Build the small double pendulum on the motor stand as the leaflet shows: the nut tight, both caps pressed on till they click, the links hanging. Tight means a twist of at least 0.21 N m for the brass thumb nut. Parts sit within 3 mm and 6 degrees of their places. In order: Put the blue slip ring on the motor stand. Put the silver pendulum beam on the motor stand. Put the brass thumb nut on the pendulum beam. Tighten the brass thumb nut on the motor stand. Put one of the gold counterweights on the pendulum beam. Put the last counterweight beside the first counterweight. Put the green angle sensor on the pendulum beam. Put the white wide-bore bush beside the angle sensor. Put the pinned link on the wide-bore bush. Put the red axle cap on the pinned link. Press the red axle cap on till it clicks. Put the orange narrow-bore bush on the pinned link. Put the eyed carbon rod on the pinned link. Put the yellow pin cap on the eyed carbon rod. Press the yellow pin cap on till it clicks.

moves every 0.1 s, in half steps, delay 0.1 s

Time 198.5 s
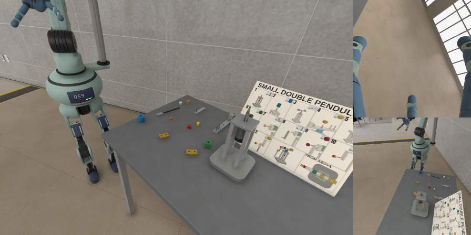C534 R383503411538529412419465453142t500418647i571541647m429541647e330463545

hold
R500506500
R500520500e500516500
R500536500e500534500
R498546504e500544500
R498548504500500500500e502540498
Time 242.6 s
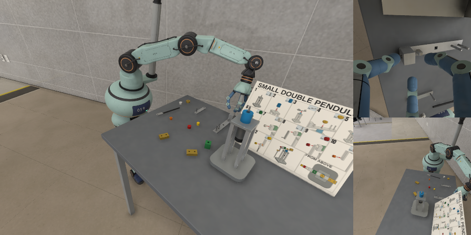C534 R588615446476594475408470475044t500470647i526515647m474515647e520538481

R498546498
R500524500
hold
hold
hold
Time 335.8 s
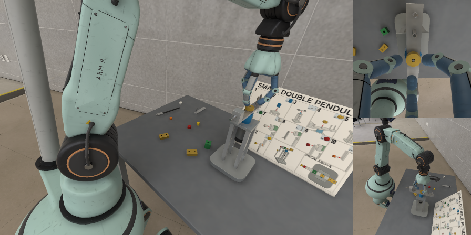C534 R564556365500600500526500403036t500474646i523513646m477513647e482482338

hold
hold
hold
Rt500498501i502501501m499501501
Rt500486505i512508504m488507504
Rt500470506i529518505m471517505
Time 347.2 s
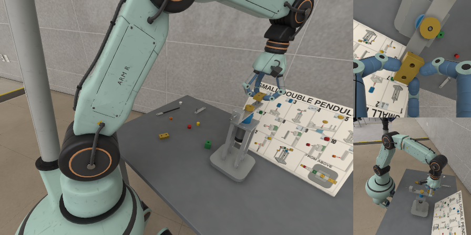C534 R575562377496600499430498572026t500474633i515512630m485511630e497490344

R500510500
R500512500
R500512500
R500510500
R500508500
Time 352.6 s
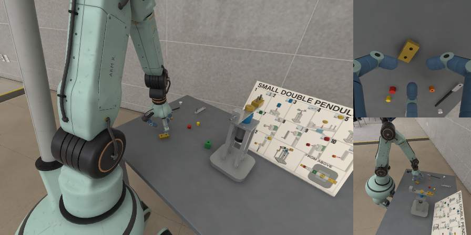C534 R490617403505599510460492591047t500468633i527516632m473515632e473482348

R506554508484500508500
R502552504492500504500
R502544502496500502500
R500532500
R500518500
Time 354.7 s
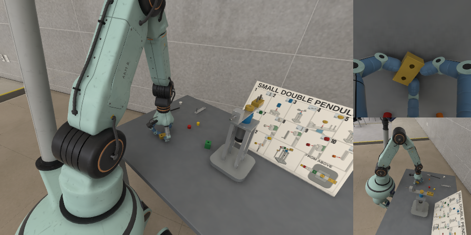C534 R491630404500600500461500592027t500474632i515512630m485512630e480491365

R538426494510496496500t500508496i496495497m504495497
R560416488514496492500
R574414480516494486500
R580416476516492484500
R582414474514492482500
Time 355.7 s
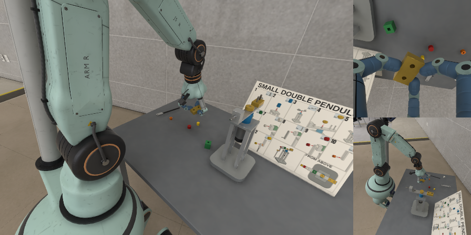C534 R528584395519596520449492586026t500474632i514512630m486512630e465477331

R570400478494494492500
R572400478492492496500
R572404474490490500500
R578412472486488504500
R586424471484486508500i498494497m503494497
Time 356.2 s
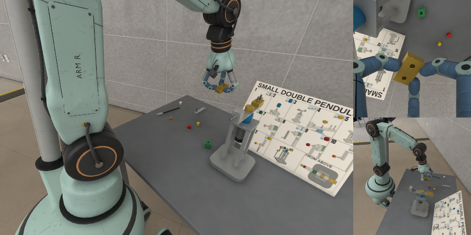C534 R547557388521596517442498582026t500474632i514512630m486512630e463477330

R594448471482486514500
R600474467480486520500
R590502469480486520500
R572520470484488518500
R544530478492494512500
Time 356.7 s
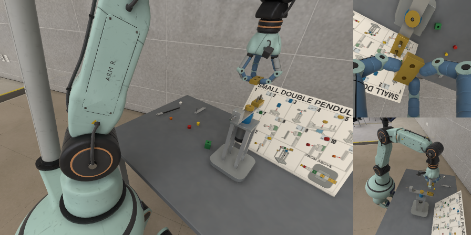C534 R571549380504600502432501573026t500474632i514512630m486512630e487484341

R518536488496498504500
R502530498
hold
R500502502500500500500
R500500500
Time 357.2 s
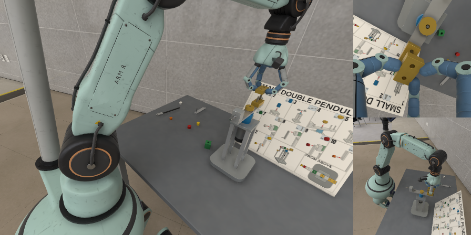C534 R575555377500600499430501572026t500474632i514512630m486512630e495488344

Rm502493497
R500502500
R500506500502502502500
R502508498502502504500
R502508498m503495497
R500508500500500502500
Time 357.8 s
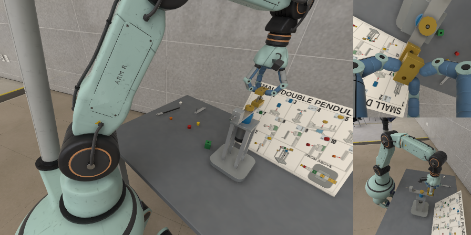C534 R575557377498600500431499572026t500474632i514512630m486512630e496489344

R498506500
R500504500
hold
hold
hold
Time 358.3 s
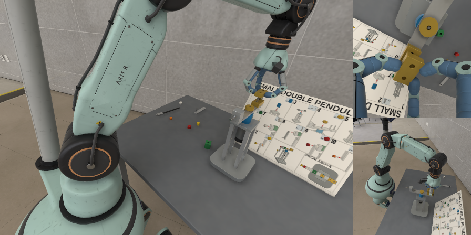C534 R575558377497600500431498572026t500474632i514512630m486512630e496489344

hold
R500502500
hold
R498504500
R498506500
R500508500
R500512500
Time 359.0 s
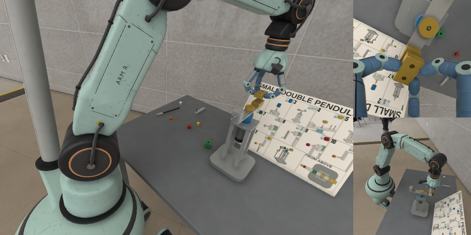C534 R575559377498600500431498572026t500474632i514512630m486512630e496489344

R500512500
R500510500
R500510500
R500508500
R500506500
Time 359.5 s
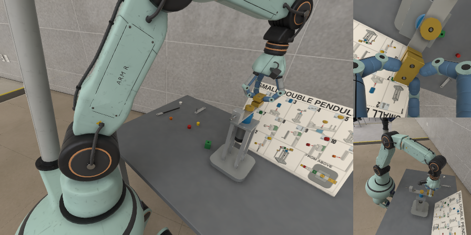C534 R575563377497600500431498572026t500474632i514512630m486512630e496489344

R500504500
R500502500
R500502500
R500502500
hold
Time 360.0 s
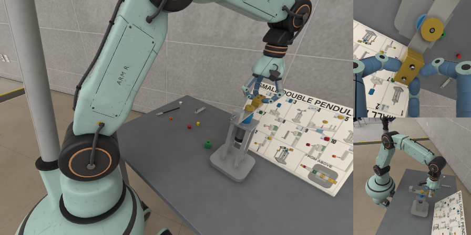C534 R575564377498600500431498572026t500474632i514512630m486512630e497489344

hold
R500500500t500506497i498496498m502496498
Rt500502499i499499499m501498499
Rt500499500i501501500m499501500
Rt500497500i503502500m497502500
Rt500495500i505502500m495503500
Rt500492501i512504501m488504501
Rt500496500i510503502m489503502
Rt500499500i508502502m492501502
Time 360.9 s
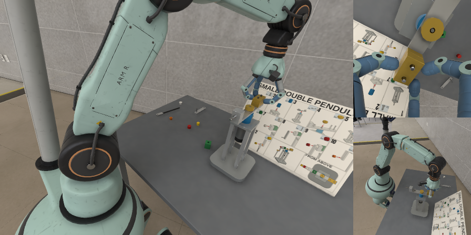C534 R575564377498600500431498572037t500469633i519514630m481515630e497489344

R500496500
R500476500t500502500
R496456504502500498500t500501500
R474444520506496488500
R448444538512492478500
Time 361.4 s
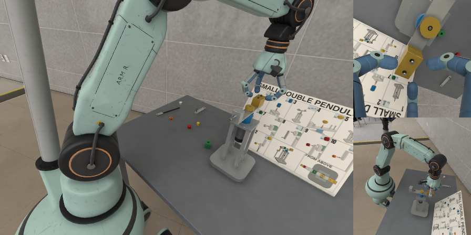C534 R575559378498600501431498572046t500468633i526516632m474516632e496489344

R426464548516490470500
R414492551518488468500
R412532549516484476500
R420568546512482484500
R428594540504482492500
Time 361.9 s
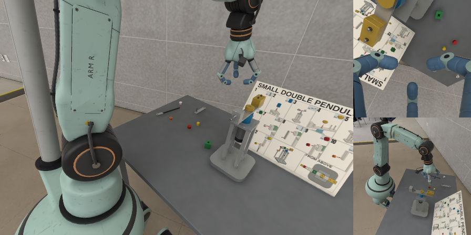C534 R556554390521597515424507565047t500468633i527516632m474516632e470478335

R438604528498484498500
R452614512490484500500
R464620496480482498500
R478620484472482496500
R488616476470482494500
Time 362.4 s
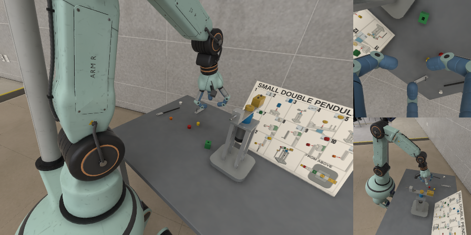C534 R541584396524596513415514551047t500468633i527516632m474516632e471479336

R496604476470482494500
R500584478474482494500
R502558484482486496500
R502540488488490496500
R502520492
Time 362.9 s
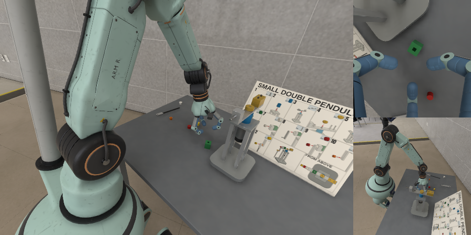C534 R539609390528596493409529531047t500468633i527516632m474516632e482485349

R500506498
R500500500498500500500
hold
hold
R510520498
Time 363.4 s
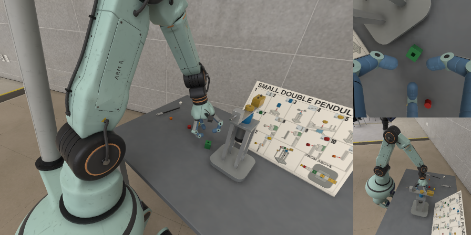C534 R540611389529595491409531528047t500468633i527516632m474516632e484486351

R520542496
R518560498
R510568498
R502562498
R500546500
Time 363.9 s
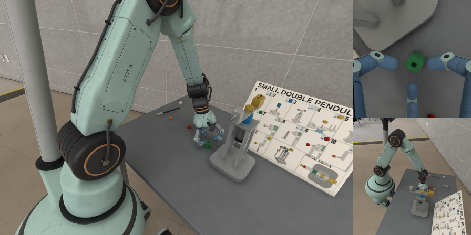C534 R543623388529595490409530528047t500468633i527516632m474516632e491492358

R498522500
R500506500
hold
R500500500
Rt500504500i497497501m504497501
hold
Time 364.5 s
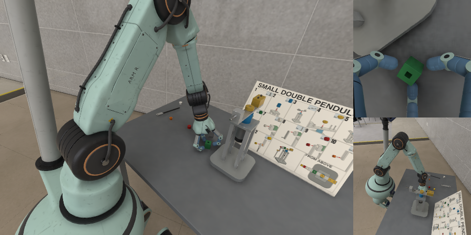C534 R543630388529595491409531528047t500468633i527516632m474516632e494495361

Ri496497500m504497500
Rt500506500i495497500m505497500
Ri495497500m505497500
Ri496498500m505497500
Rt500503500i495497500m505497500
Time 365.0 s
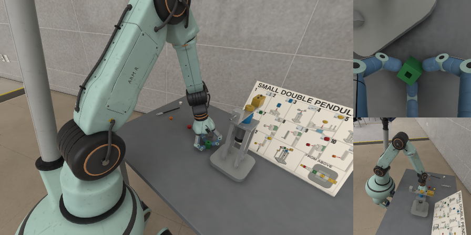C534 R543630388529595491409531528032t500476633i521512633m480512633e494495361

Rt500499499i498499498m502499498
Rt500502498i494497496m505497496
Rt500505496i491495494m509496493
R500498500
R500488500
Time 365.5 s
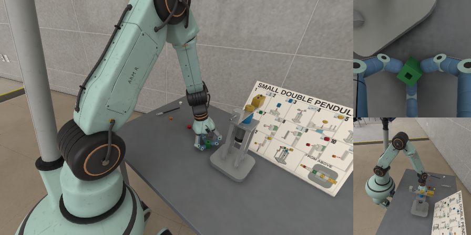C534 R543630388529595491409531528028t500477631i520510632m481510632e494495361

R500476500t500503499
R498462500504506498500i490497495m510496495
R496454502508518498500
R490446506520544500500
R484444512532572500500
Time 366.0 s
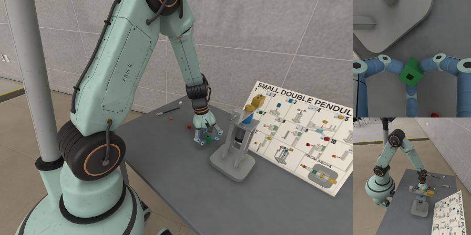C534 R542620388529595492413530539027t500479630i520509632m481510632e490491357

R482444514538586502500m510497494
R480448516538590504500i489498494
R480450516538590508500t500502500
R480450516538590508500
R484448512536590510500
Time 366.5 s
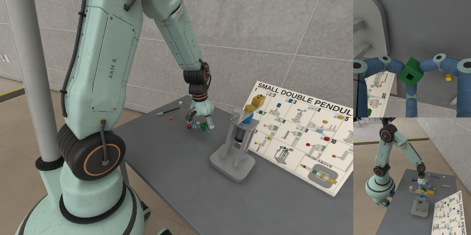C534 R537606393524597505472502596027t500479631i520510632m481509632e480483346

R488448508534586512500
R494446504532584512500
R498444500530582512500i489498494
R500446496526580512500m511498494
R502446492524578514500
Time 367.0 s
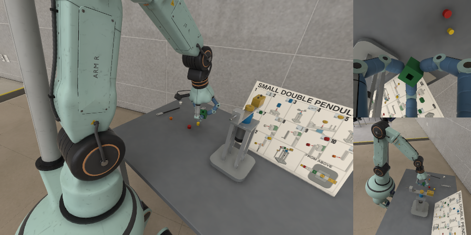C534 R534591394523596515550475583027t500479631i520510632m481509632e471479337

R504446488522576514500
R506446484520574514500
R506446482518572514500t500501500
R506446478518570514500i488498494
R506446474516570512500
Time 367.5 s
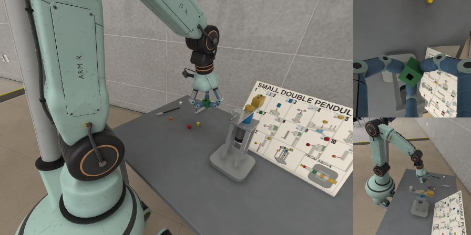C534 R536576390522596518594474523027t500479631i520510632m481509632e463477329

R508448472514570512500
R508452470514572514500
R510454468516574514500
R510458468516574514500
R512458466516578514500
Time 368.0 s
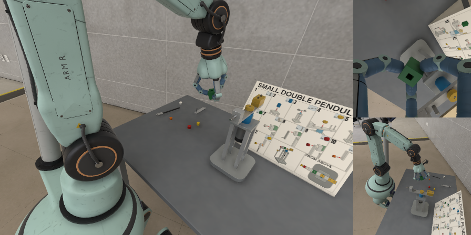C534 R538562382522596518588488455028t500478631i520510632m481509632e455476325

R514464464516578514500
R516470464518580514500
R520474462520582516500
R522478460520584516500
R528484458520586516500
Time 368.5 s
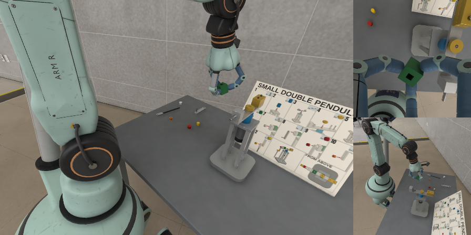C534 R543553372521596518532511406028t500478632i520510632m481509632e451476325

R530488456520588516500t500501500
R532492454522588514500
R532494454522584514500
R526496458518574512500m512498493
R522502466516560510500
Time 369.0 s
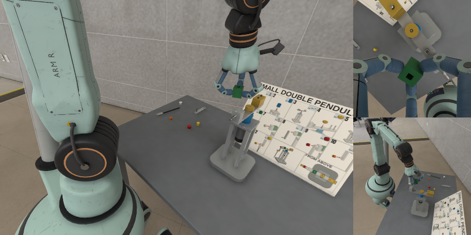C534 R551551360522595520453529417028t500478632i520510632m481509632e452476329

R514512478510540506500i488499494
R506524490504520504500m512499494
R502528496
R500522498
R500512500
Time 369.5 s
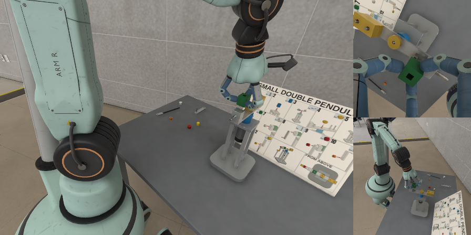C534 R554555356523595520432531434028t500478632i520510632m481510632e455477331

hold
hold
hold
R504504502498498504500t500501500
R510510502494498508500
R512512504494498508500t500500499
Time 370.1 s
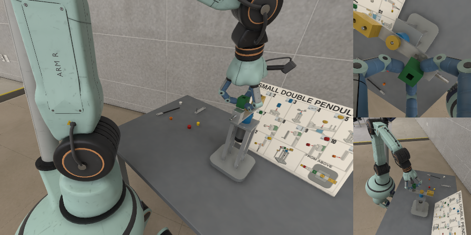C534 R554557356522596520432530433028t500478632i520510632m481510633e456477331

R510510504496496506500m512499493
R504508502
R500506500t500500501
hold
hold
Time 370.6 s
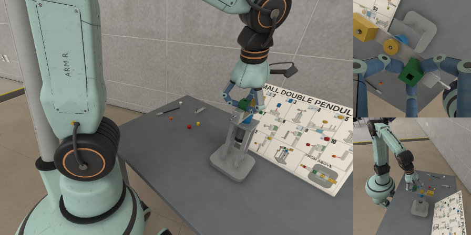C534 R556559356517597517432524431028t500478631i520510632m481510632e461477332

Rt500501500
R502502500t500501499
R502504500
R500504500
R500504500
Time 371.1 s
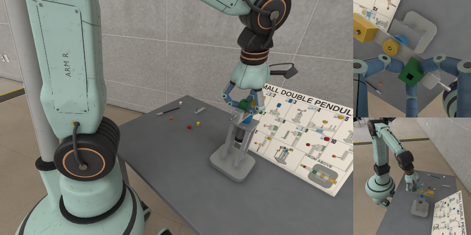C534 R556560356517597517432524431028t500478632i520510632m481510632e462477332

R500506500
R500506500
R500510500m512499494
R500514500i488499494
R500512500
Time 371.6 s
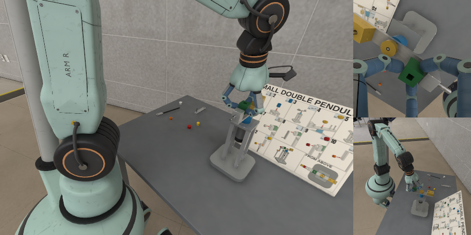C534 R556562356517597517432524431028t500478632i520510632m481510632e462477332

R500510500
R500510500
R500510500
R500508500
hold
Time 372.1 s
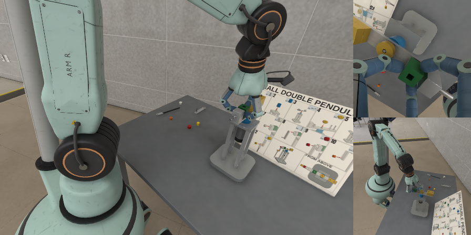C534 R556565356517597517432524431028t500478632i520510632m481510632e463477332

R500502500
R500502500
R500502500
hold
hold
Ri494499497m506500497
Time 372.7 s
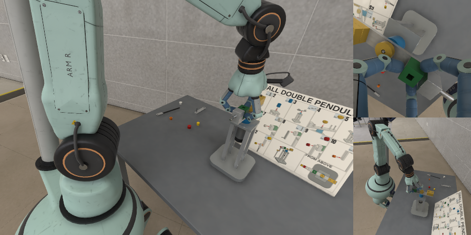C534 R556565356517597517432524431028t500478632i520510632m481510632e463477332

Ri499500500m501500500
Rt500498500i502501500m498501500
Rt500495500i504502500m496502500
Rt500492500i506504500m493504500
Rm494504500
Rt500497501m497503501
Rt500499501
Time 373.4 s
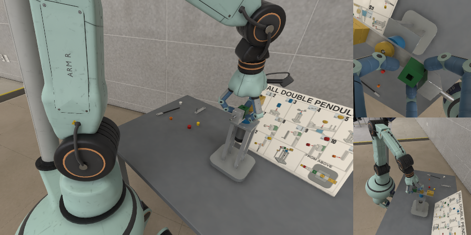C534 R556565356517597517432524431042t500471632i525514632m474513632e463477332

R500488500
R500468500m500501500
R498448512498496498500
R496434536496488494500
R490442566494480492500
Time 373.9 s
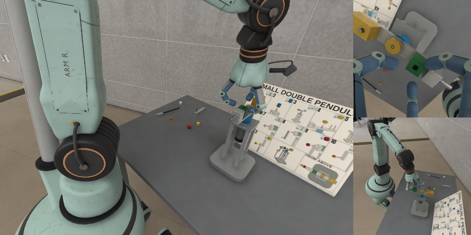C534 R556557358518597517434525429044t500470633i526514632m474515633e461477332

R483468594492472488500
R477500608494470488500
R473526610498474490500
R469544610500476494500
R465556604502478498500
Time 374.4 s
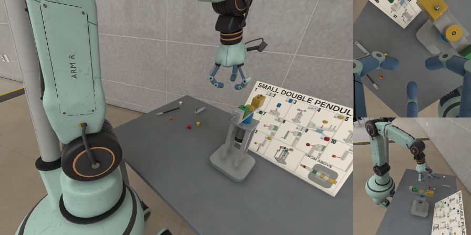C534 R550554385524596516456526414044t500470633i526514632m474515633e461477330

R461562600502478498500
R457564598504480500500
R457562598504480500500
R463560604504480500500
R469558606504480500500
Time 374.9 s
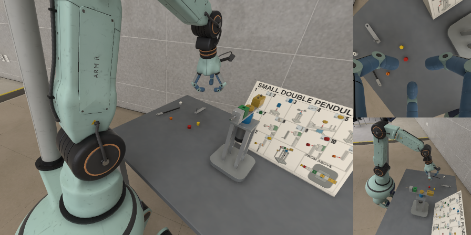C534 R539570412522595521473527407044t500470633i526514632m474515633e470479336

R471558608504480500500
R471556608506482500500
R473554606506482500500
R473556606504482498500
R469558604504484498500
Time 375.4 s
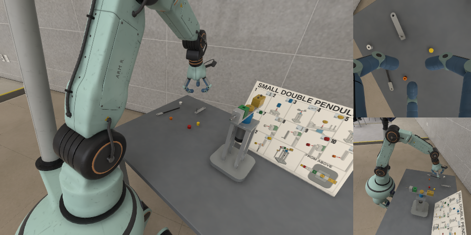C534 R531585442518595527490529405044t500470633i526514632m474515633e480486354

R465560604504484498500
R465562600504484498500
R461564598506484498500
R459566594506484500500
R460564584504486500500
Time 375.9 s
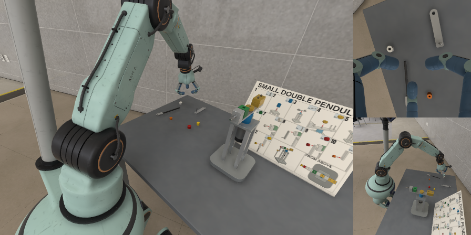C534 R520601469515593532505532405044t500470633i526514632m474515633e484500375

R464556568504488498500
R470544552504490498500
R480532536504494500500
R486522524502496500500
R494510510
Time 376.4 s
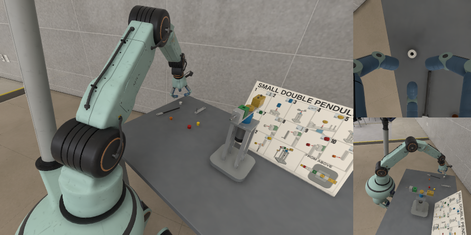C534 R512613485513593535514533407044t500470633i526514632m474515633e483512389

hold
hold
hold
hold
R506508510494500502500t500502499i499500499m502499499
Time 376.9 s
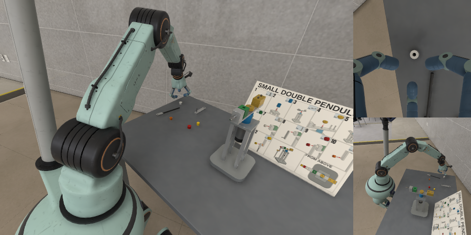C534 R511614485513593535515534407044t500470633i526514632m474515633e483513390

R512514520486500504500t500505499i495498499m505497498
R514522524478502506500t500502500i499500500m501499500
R514528524474502508500t500504499i496498499m504497499
R506534518470500510500t500501500i499500500m501500500
R500536508468500512500t500503498i496498498m504497498
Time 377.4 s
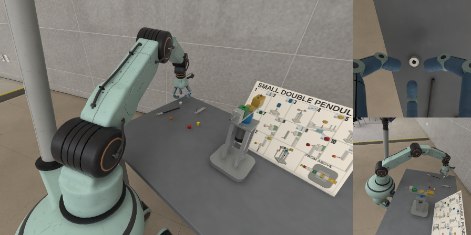C534 R514619490508598518512517402036t500474632i523513631m477513632e485527398

R494538498474498512500t500499500i499499500m501500500
R494540494482498510500t500502500i496497499m504497499
R496542494t500499502i502501502m498501502
R498540498t500499501i502501502
R500524500500500500500
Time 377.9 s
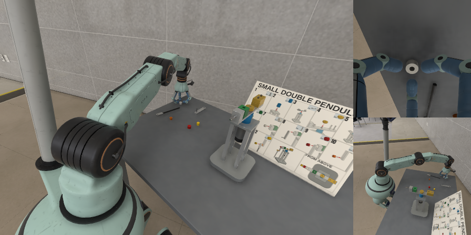C534 R513630489500600501513500401032t500475632i521512631m480511632e487551407

R500508500
hold
hold
Rt500506500i496498500m505498500
hold
